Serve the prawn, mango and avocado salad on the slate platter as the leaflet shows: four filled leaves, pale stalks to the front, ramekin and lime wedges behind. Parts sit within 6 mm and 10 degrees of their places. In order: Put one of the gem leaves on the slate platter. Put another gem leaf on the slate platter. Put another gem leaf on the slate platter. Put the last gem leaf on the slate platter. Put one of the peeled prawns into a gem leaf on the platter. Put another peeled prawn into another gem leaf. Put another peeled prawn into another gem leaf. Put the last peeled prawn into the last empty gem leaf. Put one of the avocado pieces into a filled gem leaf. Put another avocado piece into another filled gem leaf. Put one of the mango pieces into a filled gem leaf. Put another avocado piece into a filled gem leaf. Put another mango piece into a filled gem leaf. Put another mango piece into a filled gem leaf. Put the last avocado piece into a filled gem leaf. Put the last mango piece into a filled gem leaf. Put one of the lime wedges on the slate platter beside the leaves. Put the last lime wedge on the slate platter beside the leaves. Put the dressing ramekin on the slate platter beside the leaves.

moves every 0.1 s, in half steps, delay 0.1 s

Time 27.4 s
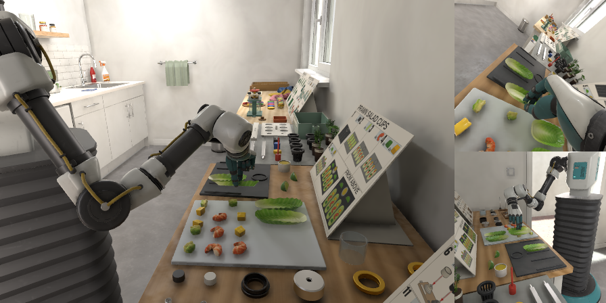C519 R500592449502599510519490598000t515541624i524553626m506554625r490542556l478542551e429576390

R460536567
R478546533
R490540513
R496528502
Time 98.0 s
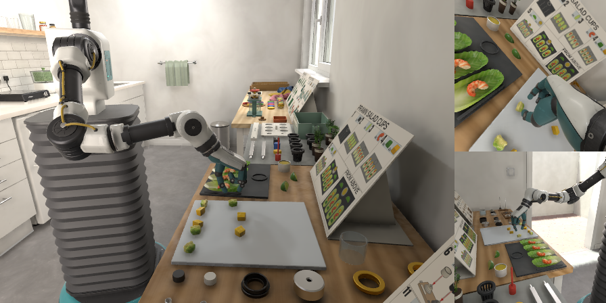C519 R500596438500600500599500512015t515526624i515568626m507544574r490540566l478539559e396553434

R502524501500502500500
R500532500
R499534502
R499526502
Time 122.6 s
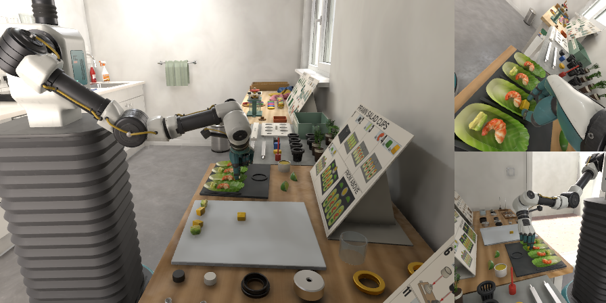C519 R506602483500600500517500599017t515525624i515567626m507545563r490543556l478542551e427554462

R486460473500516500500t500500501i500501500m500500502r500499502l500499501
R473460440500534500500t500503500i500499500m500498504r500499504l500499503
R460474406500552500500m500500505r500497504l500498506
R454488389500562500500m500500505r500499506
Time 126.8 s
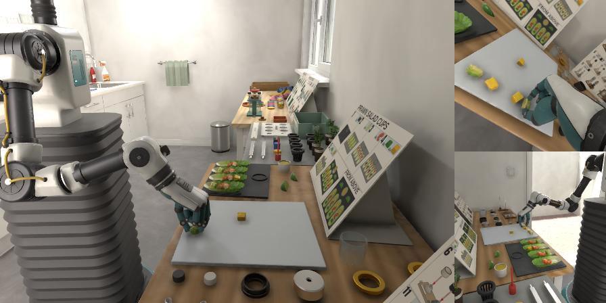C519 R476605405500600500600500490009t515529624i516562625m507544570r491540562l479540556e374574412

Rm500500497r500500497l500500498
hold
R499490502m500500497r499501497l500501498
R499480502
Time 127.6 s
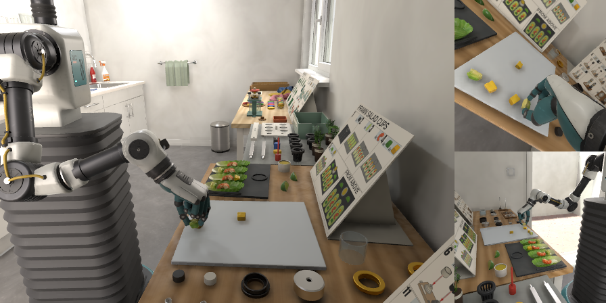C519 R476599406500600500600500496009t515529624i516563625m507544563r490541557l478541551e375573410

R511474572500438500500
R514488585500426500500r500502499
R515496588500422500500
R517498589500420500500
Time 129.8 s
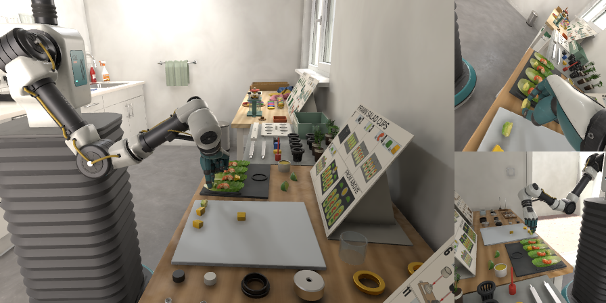C519 R484596452500600500517500599010t515529624i516563625m507545563r490543556l478542551e409570439

B502515500
B504531500
B506545499
B508552499
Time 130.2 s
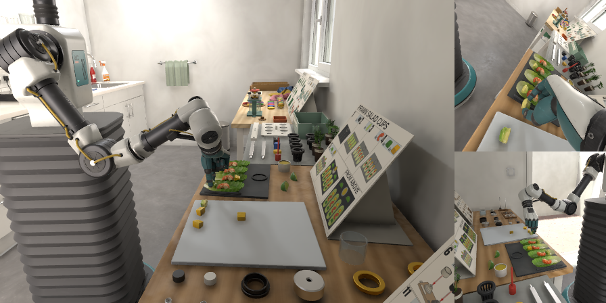C519 R485596460500600500517500599010t515529624i516563625m507545563r490543556l478542551e411570452

B508554499
B507549500
B506537500
B504522500
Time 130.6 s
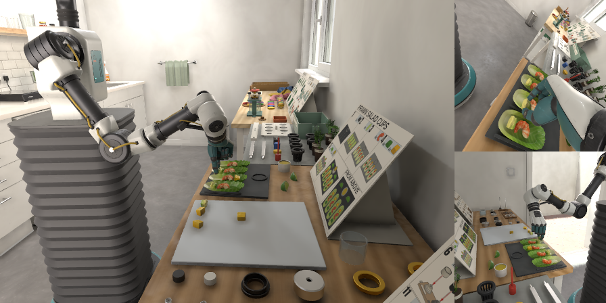C519 R489596484500600499517501599010t515529624i516563625m507545563r490543556l478542551e414570471

R497498493
hold
hold
hold
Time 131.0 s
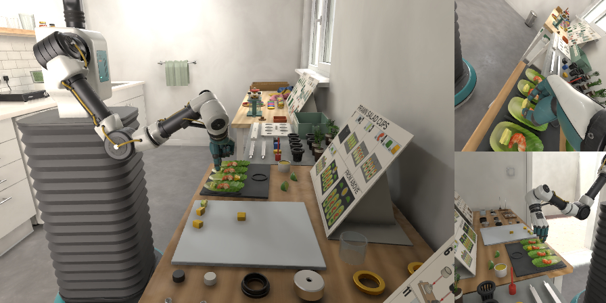C519 R489596485500600500517500598010t515529624i516563625m507545563r490543556l478542551e414570472

hold
hold
hold
hold
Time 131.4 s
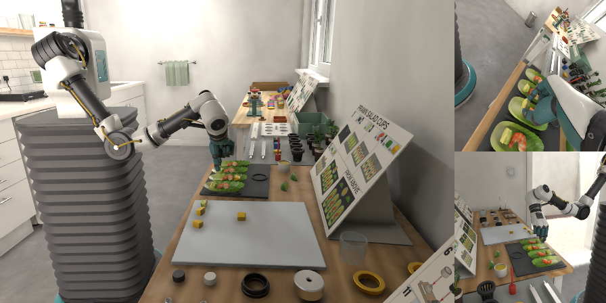C519 R489596486500600500517500599010t515529624i516563625m507545563r490543556l478542551e414570473

hold
hold
R496508502
R493520503
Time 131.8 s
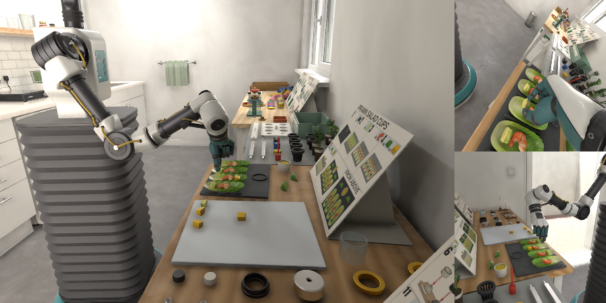C519 R489596485500600500517500598010t515529624i516563625m507545563r490543556l478542551e414570473

R493532503
R497532501
R499526502
R499516502
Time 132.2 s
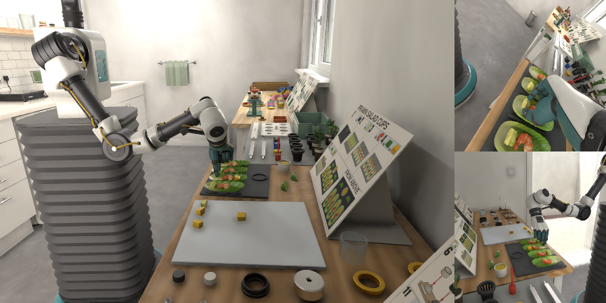C519 R489603485500600500517500599010t515529624i516563625m507545563r490543556l478542551e412571473

hold
hold
hold
Rt501505499i500495499
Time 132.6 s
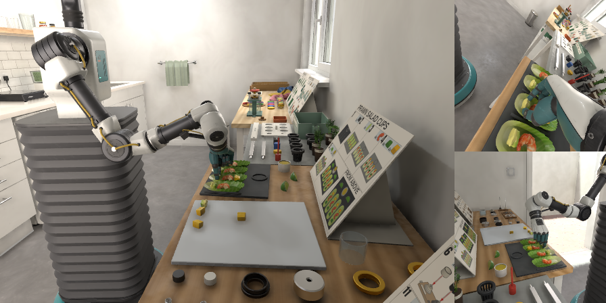C519 R489605486500600500517500598010t515529624i516563625m507545563r490543556l478542551e412571473

Rt501500500i500499500
Rt500498500i500502500
Rt500496500i500504500
hold
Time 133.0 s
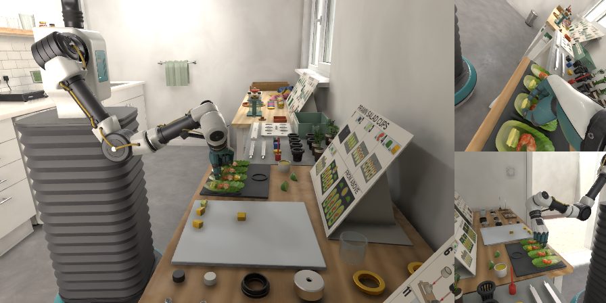C519 R489604486500600500517500598011t515528624i515563625m507545563r490543556l478542551e412571473

hold
Rt500497500
Rt500496500i500504500
R497496501
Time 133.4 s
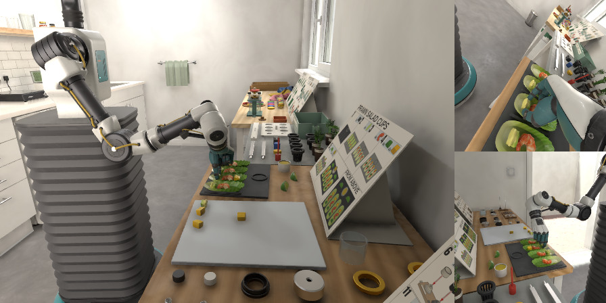C519 R489604486500600500517500599012t515527623i516564625m507545563r490543556l478542551e412571473

R497492501t500495501i500505501
R499482502
R499472502i500504501m499498511r500497510l501497509
R496464484500504500500t500504500i500497499l501497508
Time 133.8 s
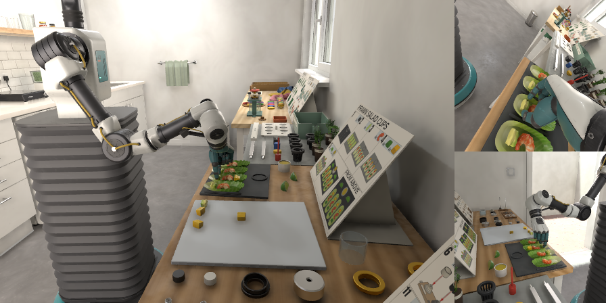C519 R489602486500600500517500598019t515523624i516569625m507544565r490542557l478541553e412571473

R488458451500510500500t500501500i499500500m500500506r500499505l500499504
R480466413500516500500t500501500m500500502r500500502l500500502
R475482390500520500500m500500502r500500502
R472494376500524500500m500500502r500500502
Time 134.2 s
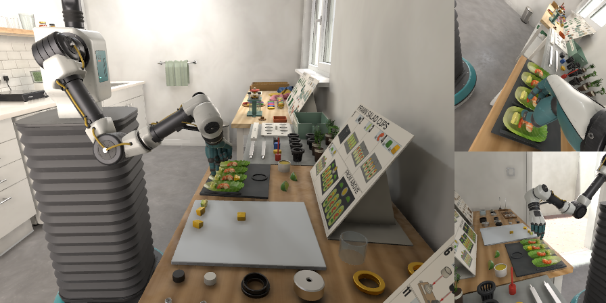C519 R486596470500600500527500596016t515525624i515569625m506543573r490540565l479539559e408570457

R471496373500524500500m500501502r500500501
R472496371500524500500
R473496374500524500500
R475496382500524500500
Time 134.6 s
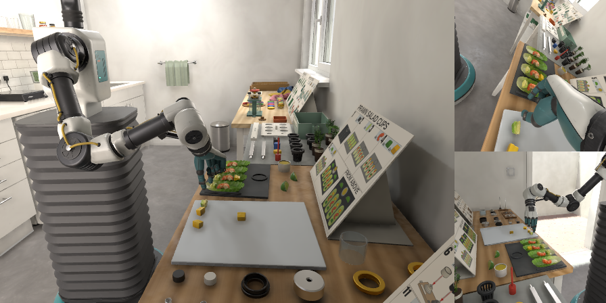C519 R480596443499600500543501590017t515525624i515569626m506544574r490541566l479539559e396561432

R478496401501520498500
R484496430501514498500
R491498464
hold
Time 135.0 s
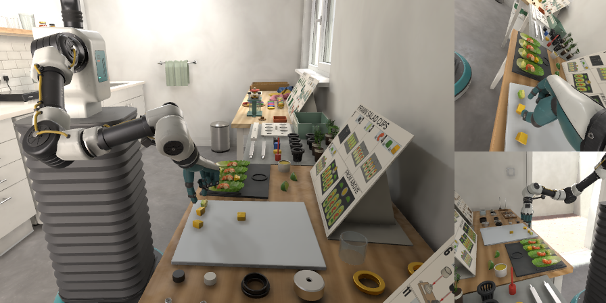C519 R477596428500600501552499585017t515525624i515569626m506544574r490540566l479539559e389553421

hold
hold
R498510503t500499500i500501500
R498524503
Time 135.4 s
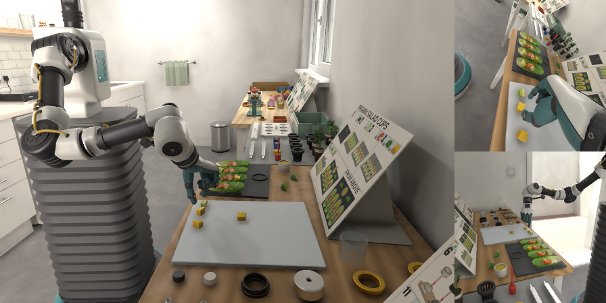C519 R477596428500600500552500585017t515525624i515569626m506544574r490540566l479539559e389553422

R498534503
R499534502
R499526502
R499516502
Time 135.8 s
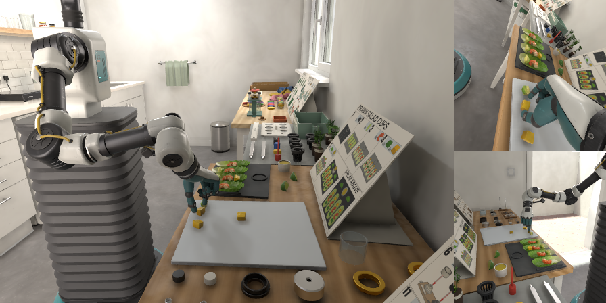C519 R477604428500600501552500585018t515524624i515570626m506544575r490540566l479539559e390557425

R499506502
hold
hold
hold
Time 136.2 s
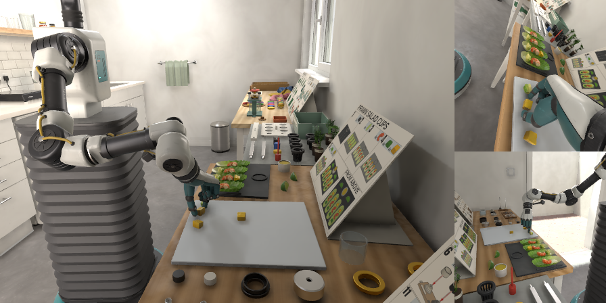C519 R477605428500600500552500585018t515524624i515570626m506544575r490540566l479539559e390557425

hold
Rt500504500i500494500
hold
Rt500504500i500494500
Rt500504500i501494500
Ri501494500
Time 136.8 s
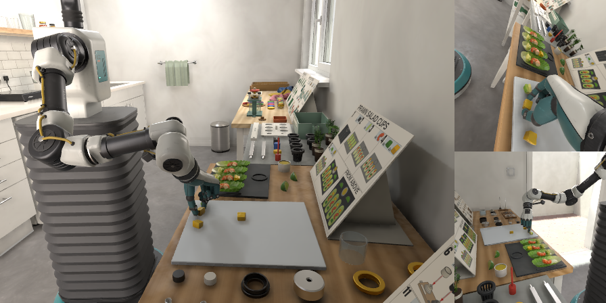C519 R477605428500600500552500585011t515528624i515564626m506544575r490540566l479539559e390557425

Rt500504500i501494500
Rt500502499i500496498m500500499
Rt501507498i501493497m500500497r500500498l500500498
Rt501511497i501489496r500500497l501500497
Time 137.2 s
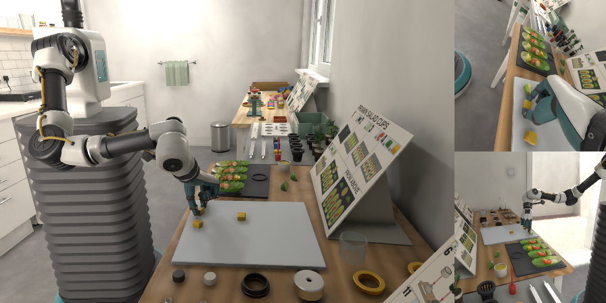C519 R477605428500600500552500585009t515529624i516561625m506544574r490540565l479539559e390557425

Rt501512497m500500497
Rm500500497r500500497l501501497
Rm500500497r500500497
Rm500500497l500500498
